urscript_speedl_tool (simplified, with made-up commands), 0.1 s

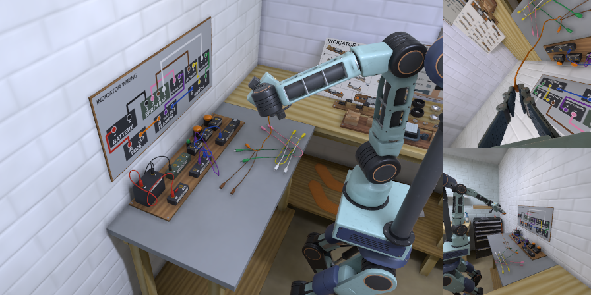R 138 592 1067, 7 34 94, -60 77 -23, 11. Base. Camera 1009, 0 63 77, 100 0 0

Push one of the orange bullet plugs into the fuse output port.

speedl(in_tool([-0.102, -0.113, -0.170, 0.22, -0.20, -0.52]), a=5)
rq_move(254)
set_base([0.000, 0.000, 0.00])
